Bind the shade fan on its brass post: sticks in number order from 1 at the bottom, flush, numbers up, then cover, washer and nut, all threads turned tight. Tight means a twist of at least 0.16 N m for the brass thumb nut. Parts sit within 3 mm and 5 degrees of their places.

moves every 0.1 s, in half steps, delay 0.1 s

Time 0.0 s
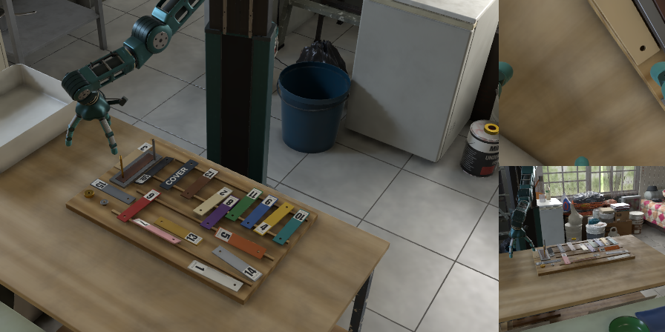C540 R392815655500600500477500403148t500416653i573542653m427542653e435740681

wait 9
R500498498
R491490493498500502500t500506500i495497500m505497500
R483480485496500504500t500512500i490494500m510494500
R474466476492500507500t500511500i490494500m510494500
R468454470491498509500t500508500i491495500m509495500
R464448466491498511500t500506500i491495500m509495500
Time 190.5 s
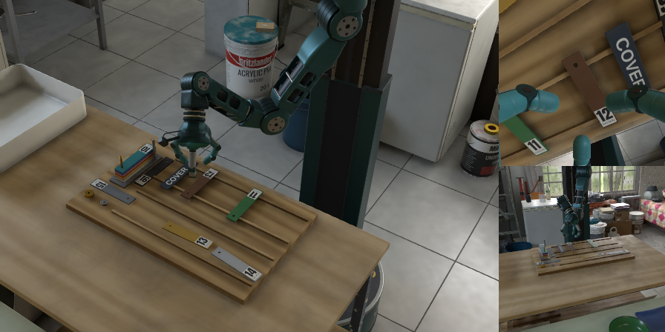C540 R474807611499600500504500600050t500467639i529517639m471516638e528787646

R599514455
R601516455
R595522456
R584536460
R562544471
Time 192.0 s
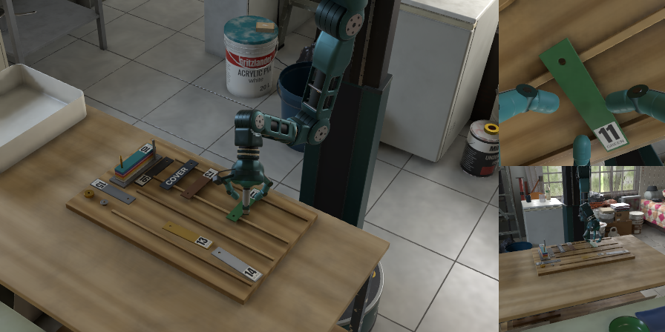C540 R506826596500600500504500600050t500467639i529517639m471516638e553796651

R500516500
R500510500
hold
R500502500
hold
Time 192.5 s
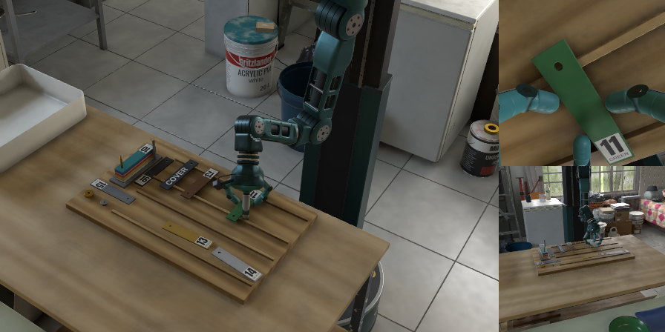C540 R505828596500600500504500600050t500467639i529517639m471516638e554796652

Rt500506498i496497498m504498499
hold
Rt500504498
Rt500500499i496498499m504498499
Rt500496501i498499499m502499499
Rt500499500i495497497m505497497
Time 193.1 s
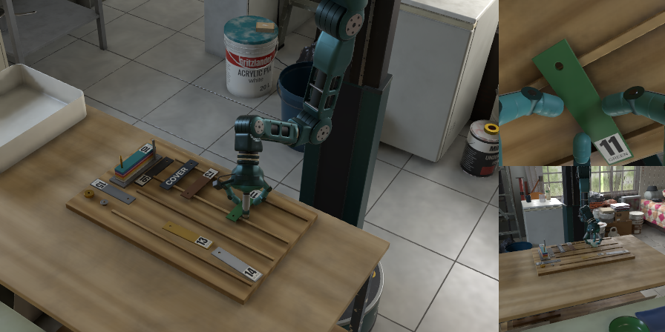C540 R505828596500600500504500600042t500470637i526515637m475514637e554796652

hold
Rt500503498i493496498m507496497
R500490500
R498470501t500503498
R489446504
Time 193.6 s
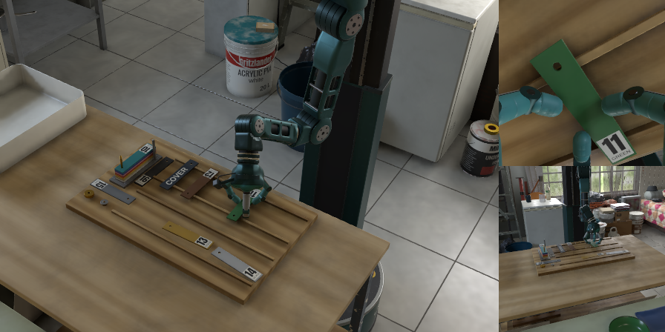C540 R505826596500600500504500600040t500471636i526515638m478513636e553796651

R476426510
R461412515
R445410520
R429424527
R412448535m504498498
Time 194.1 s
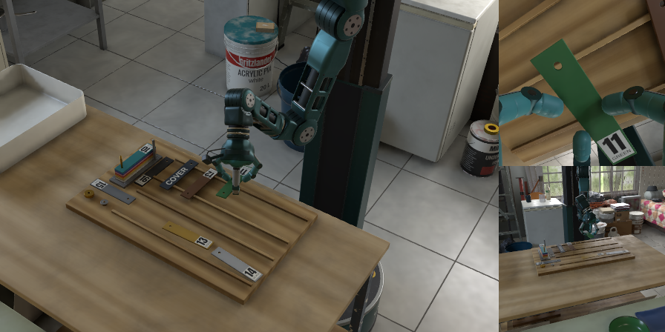C540 R494805601500600499504501600039t500472635i526515638m478512636e538791644

R402472540
R394488543
R394498543
R394500543
R394500543
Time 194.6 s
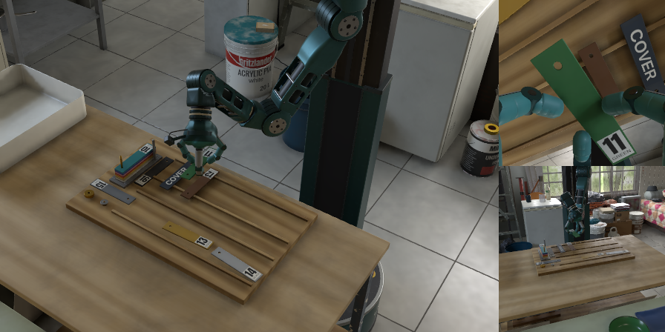C540 R468802612501600500504500600039t500472635i526515638m478512636e520783646

R392500544
R394500543
R394500543
R396500542
R402504540
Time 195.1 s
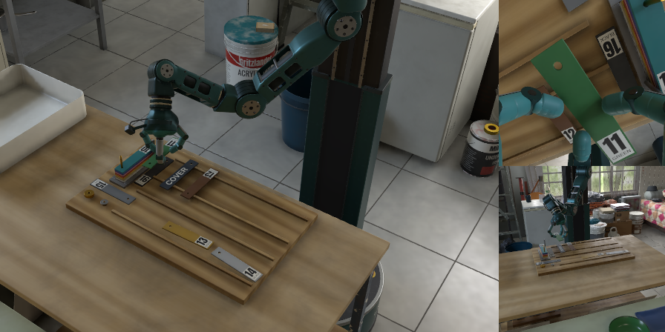C540 R441802623501600500504500600039t500472635i526515638m479512636e502768650

R418508533
R437510525
R461508515
R483504506
hold
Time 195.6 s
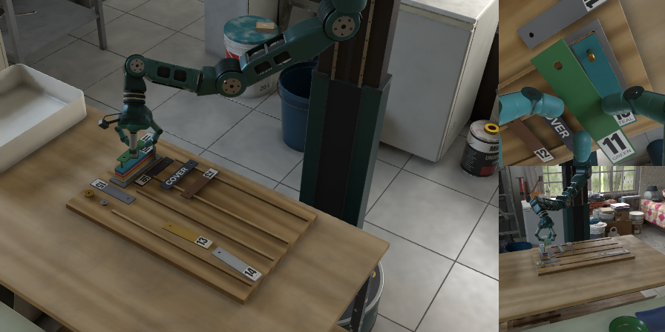C540 R427804629501600500504500600039t500472635i526515638m479512636e492756653

hold
hold
hold
R492504515500504500500
R484508528500506500500
R483506533500506500500
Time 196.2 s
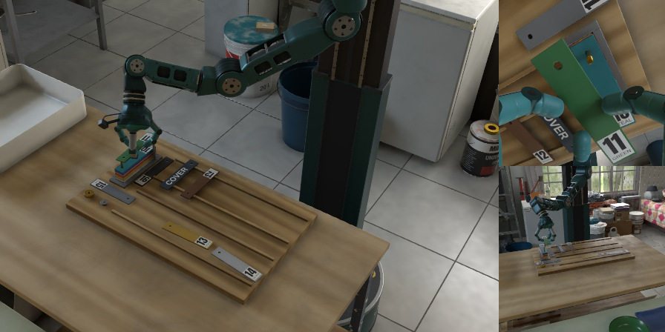C540 R426805631500600500506500600039t500472635i526515638m479512636e492755654

R488504523
R495504512
R499506503
R499512498
R500516500
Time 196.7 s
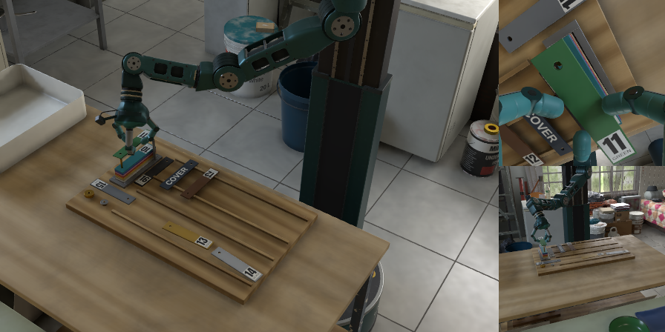C540 R424806635500600500508500600039t500472635i526515638m479512636e491754656

R500512500
hold
hold
hold
R502520499
R502542499
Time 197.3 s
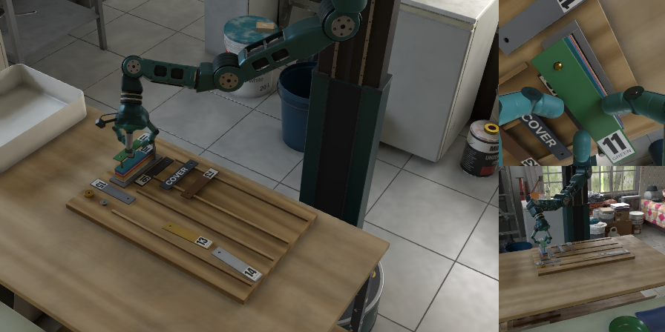C540 R424808635500600500507500600039t500472635i526515638m479512636e491754656

R502548499500502500500
R500536500500504500500
R502522499t500499501i495497497m501499500
R502510499t500497502i499500499m496502501
Rt500495503i503501500m493504502
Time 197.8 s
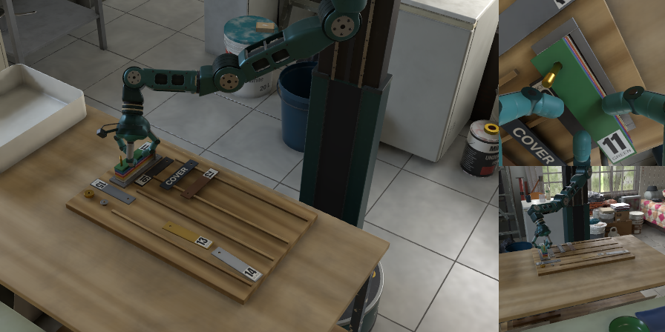C540 R424817635500600500509500600039t500472636i526515638m478512636e491755656

Ri503502501m492505503
Ri504502501
Rt500499501i502501501m498501501
R500496500
R500478500
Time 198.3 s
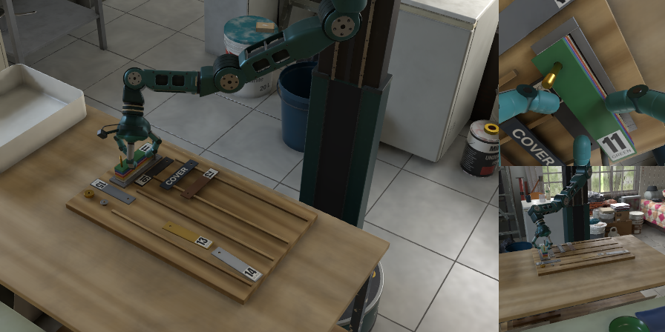C540 R424817635500600500509500600051t500467639i530517639m471517639e491755656

R500456500
R506432498
R517424494i499500500
R548448485
R580482474
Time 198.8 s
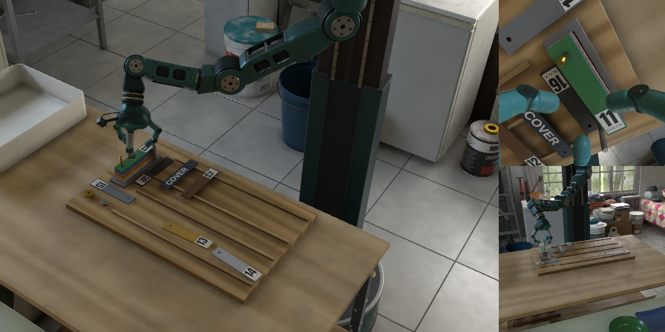C540 R426803634499600500509500600051t500467639i530517639m471517639e494760655

R599510468
R600520465500498500500
R598526466
R598526466501498497500
R599526468
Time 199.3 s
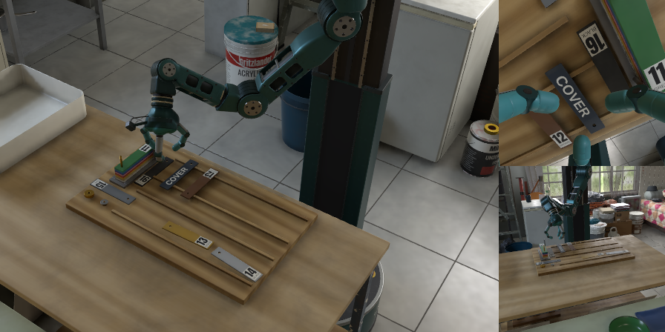C540 R450806626499600500508500600051t500467639i529517639m471517639e513779652

R595530469499498498500
R583540471499498498500
R566548476
R540550487
R519544494
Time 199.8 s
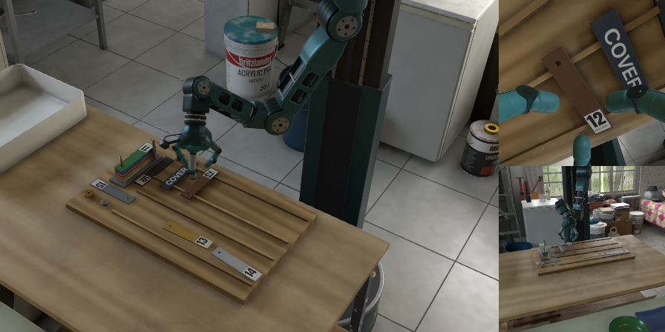C540 R471816618500600500507500600051t500467639i529517639m471517639e530789651

R506526498
hold
hold
hold
R501520502
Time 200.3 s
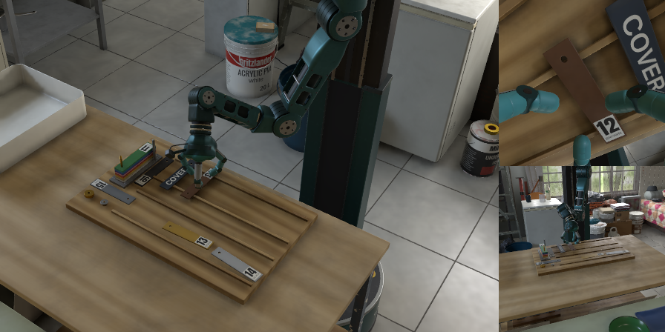C540 R472820618500600500507500600051t500467639i529517639m471517639e532790651

R501536502
R501538502500498500500
R500526500
R500518500
R500510500
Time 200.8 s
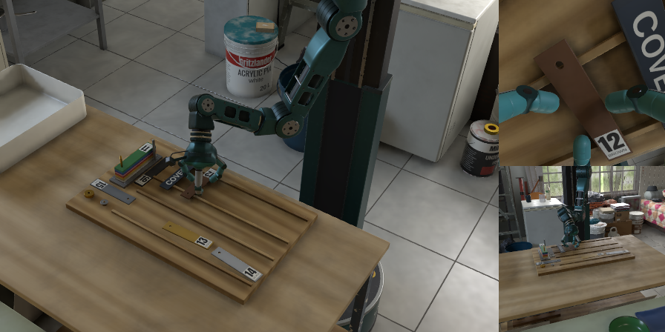C540 R473828618500600500506500600051t500467639i529517639m471517639e534791652

R500504500
hold
hold
Rt500504498i496498498m504498498
hold
hold
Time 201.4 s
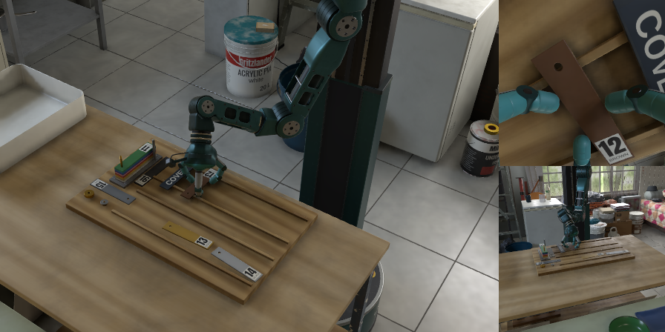C540 R472828618500600500506500600046t500469638i527516638m473516638e534791652

Ri496498499m503498499
Ri499499499m504497499
hold
Rt500503499m500500499
Ri498499499m502499499
Rt500504498i495497497m504498497
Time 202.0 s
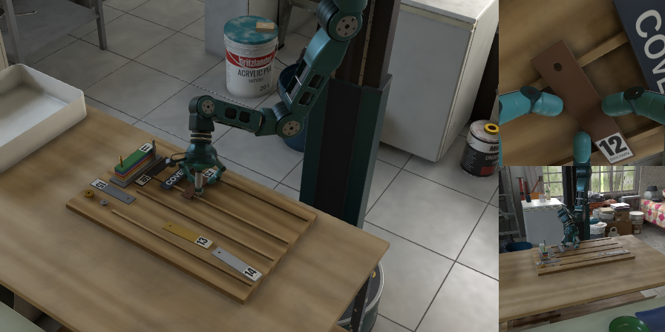C540 R472828618500600500506500600041t500471637i526515637m476514636e534791652

Ri494497497
Rm504497498
hold
R500490500
R500470500
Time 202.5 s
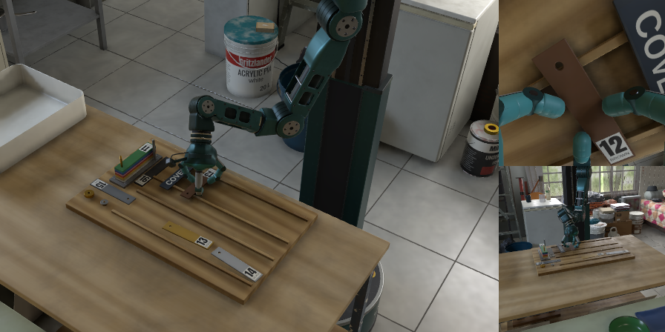C540 R473828618500600500506500600039t500473636i526515636m477513636e534791652

R494444500
R484422503
R469410508
R455408510
R433424513
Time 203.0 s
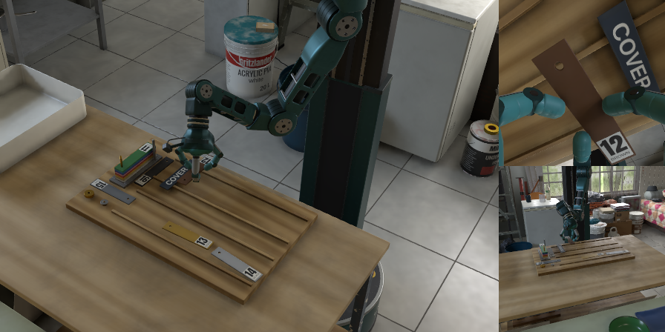C540 R468811619499600500506500600039t500473636i527515637m478513636e523786650

R409450519
R394476524500498500500
R390492525
R392502525500498500500
R399506525
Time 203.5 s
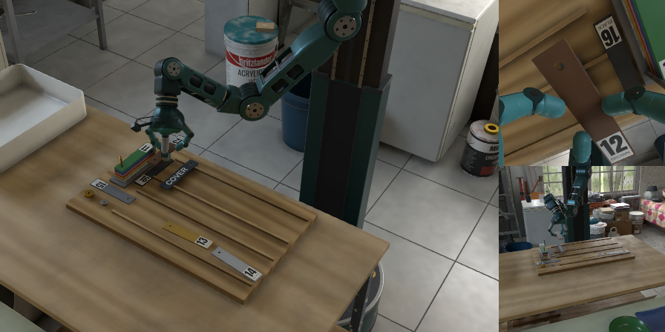C540 R444802625501600500505500600039t500473636i527515637m478513636e502769651

R414508520501498502500
R433510515
R459510509
R480506504
hold
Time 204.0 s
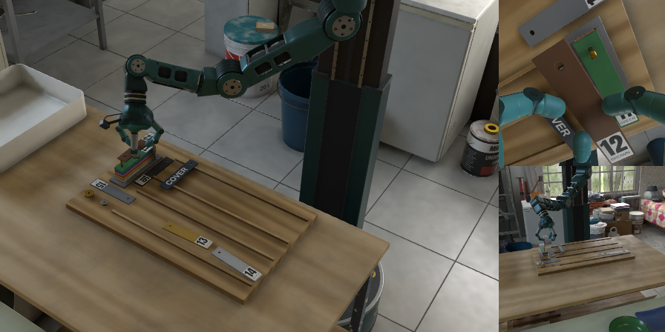C540 R427804629501600500504500600039t500473636i527515637m478513636e492756653

hold
hold
R494506515
R486510528
R483508533
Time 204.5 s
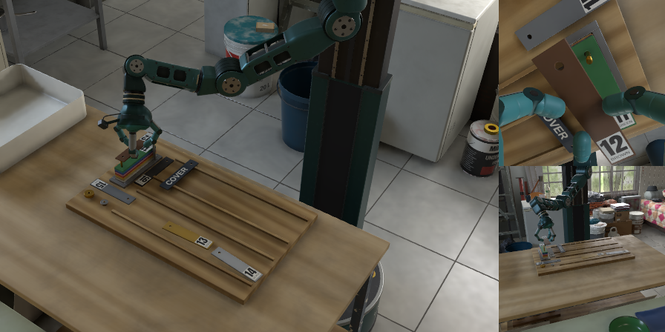C540 R426805631500600500504500600039t500473636i527515637m478513636e491755654

R488506523498502501500
R495506512
R499506503
R499510498
R499516498
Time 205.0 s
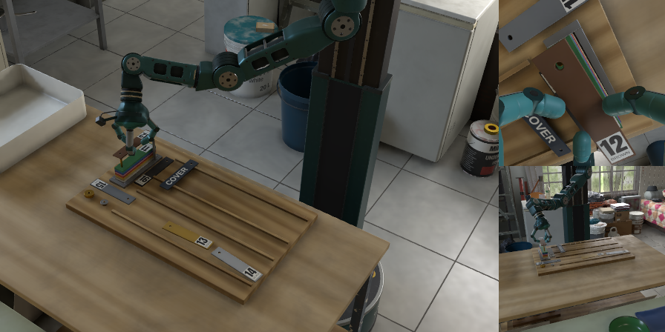C540 R424807635500600499505501600039t500473636i527515637m478513636e490754656

R500512500
hold
hold
hold
R502518499
R500536500
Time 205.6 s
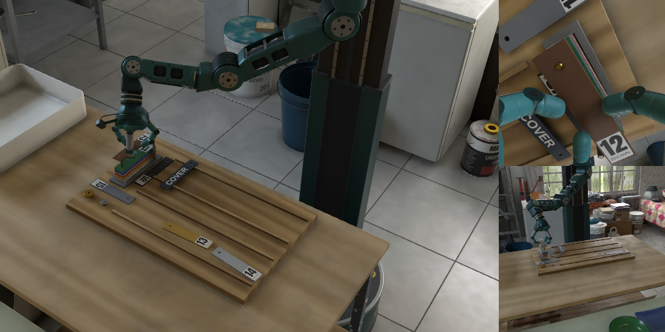C540 R424809635500600500505500600039t500473636i527515637m478513636e491754656

R502540499
R500530500500502500500
R502520499t500500501i496498499m501500500
R502510499t500496502i500500501m496502502
Rt500493503i502501502m493504503
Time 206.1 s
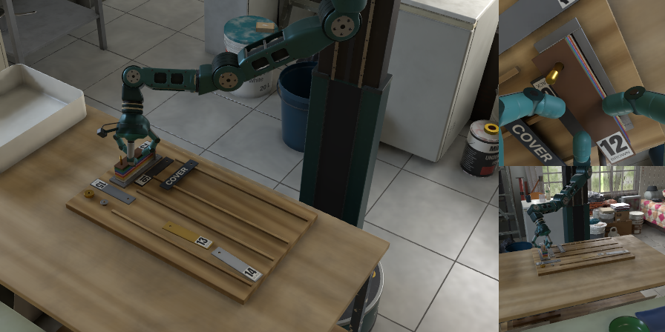C540 R424817635500600500506500600040t500472637i526515637m477513636e491754656

Rt500494502i503502502m493504503
R500502500
Ri502501501m498501500
Ri501500500
R500494500
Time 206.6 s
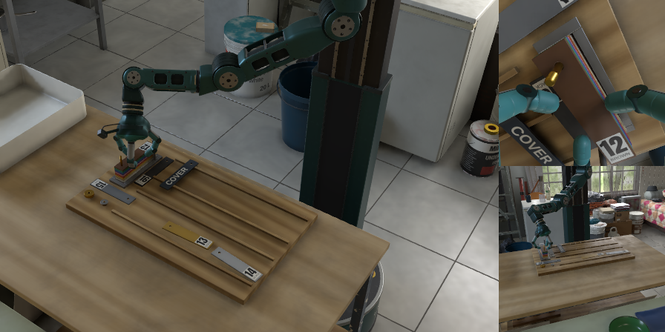C540 R424817635500600500506500600051t500467639i529517639m471517638e491754656

R500472500
R500448500
R500434500
R499438498503496503500
R490460489512470517500
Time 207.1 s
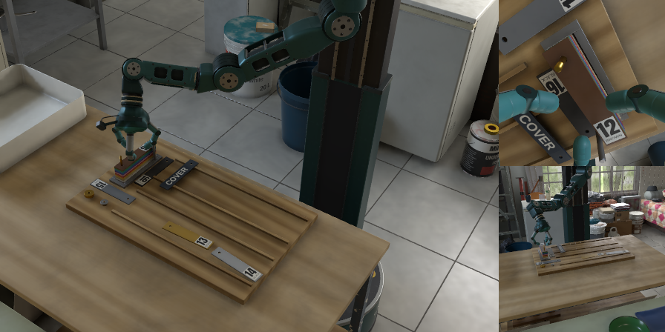C540 R424807635500600500506500600051t500466639i530517639m471517638e491754656

R479486475521440531500
R473498462523424539500
R471498455521420539500
R474496445521420537500
R476494438521420537500
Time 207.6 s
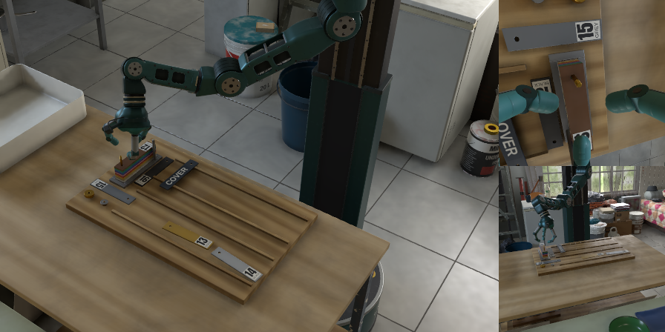C540 R417803627468595507456478587051t500466639i530517639m471517638e492755647

R482492432518422536500
R489492426516420535500
R494494418515420533500
R501494413517418532500
R511496412516418530500
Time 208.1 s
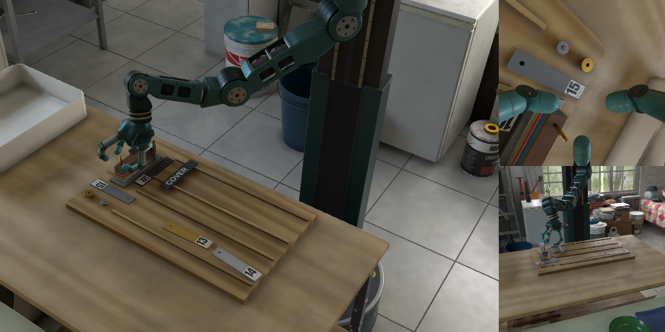C540 R413801608441580488422448535051t500466639i530517639m471517638e496757638

R520498412516418530500
R528500413518418528500
R535502413518418528500
R544506416519416525500
R552512422521416525500
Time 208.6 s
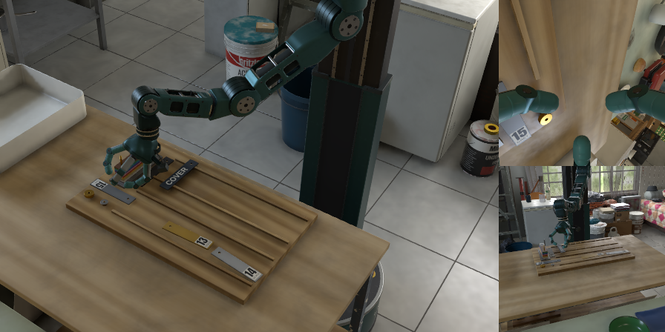C540 R420801582445569452441428465051t500466639i530517639m471517638e501760631

R561514428523416524500
R565518435522416522500
R570522444524416522500
R571524452526416521500
R574528461530416520500
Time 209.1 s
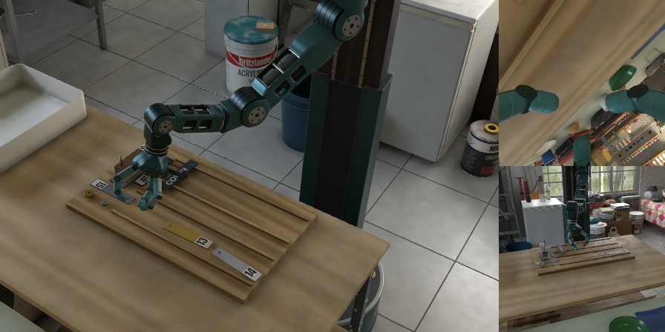C540 R436805567471571436492432427051t500466639i530517639m471517638e508764624

R572530470531416519500
R569532480531416519500
R566534489534414520500
R559536500536416520500
R552534506538416521500
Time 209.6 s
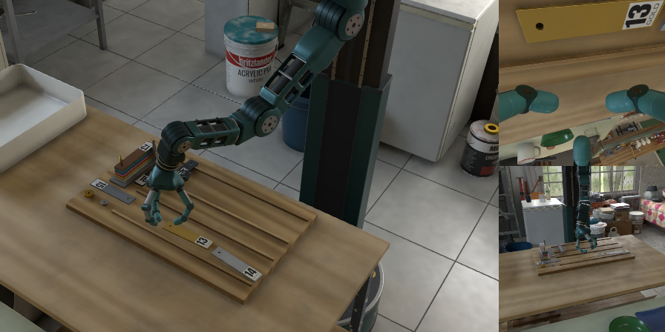C540 R454814562502586450559458431051t500466639i530517639m471517638e515768619

R542532512541416522500
R535530516544416526500
R523524520547418527500
R515520520545424528500
R507510515529450518500
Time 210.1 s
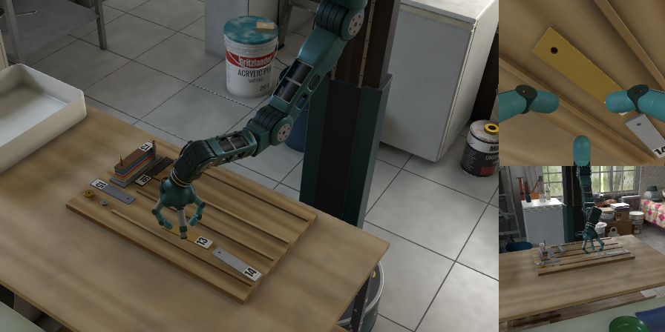C540 R463821566505599491598494483051t500466639i530517639m471517638e524772616

R502506508513480506500
hold
hold
R500520500
R502536499500498500500
